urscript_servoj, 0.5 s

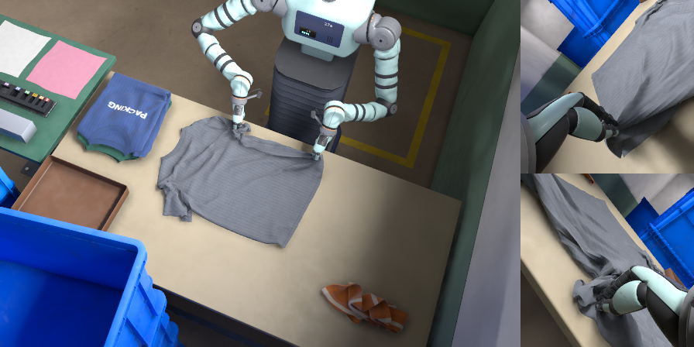R joints 25 54 -53 120 37 -75 82, 399 -192 816, 0 0 -100, 99 17 0, 0, tips 12 32 106, 18 40 105, 4 40 105. L joints 19 24 -26 119 42 -109 74, 440 155 883, 0 0 -100, -100 0 0, 0, tips 13 -32 105, 18 -44 106, 5 -43 103. Torso joints 293. Base. Camera 1520 261 2671, -45 -14 -88, -37 93 5
servoj([0.4320, 0.9397, -0.9191, 2.0978, 0.6392, -1.3156, 1.4254]) # right
rq_move(255) # right
set_thumb([0.012, 0.032, 0.106]) # right
set_index([0.018, 0.040, 0.105]) # right
set_middle([0.004, 0.040, 0.105]) # right
servoj([0.3370, 0.4163, -0.4582, 2.0852, 0.7329, -1.9032, 1.2844]) # left
rq_move(255) # left
set_thumb([0.013, -0.032, 0.105]) # left
set_index([0.018, -0.044, 0.106]) # left
set_middle([0.005, -0.043, 0.103]) # left
set_torso([0.293])
set_base([0.000, 0.000, 0.0000])

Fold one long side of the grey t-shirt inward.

servoj([0.4317, 1.0023, -0.9116, 2.1465, 0.6739, -1.2801, 1.3822]) # right
set_thumb([0.017, 0.066, 0.088]) # right
set_index([0.014, 0.019, 0.093]) # right
set_middle([0.004, 0.030, 0.099]) # right
servoj([0.3181, 0.4187, -0.4622, 2.1061, 0.7260, -1.9068, 1.2888]) # left
set_thumb([0.016, -0.065, 0.088]) # left
set_index([0.015, -0.022, 0.095]) # left
set_middle([0.004, -0.036, 0.100]) # left
set_base([0.000, 0.000, 0.0001])
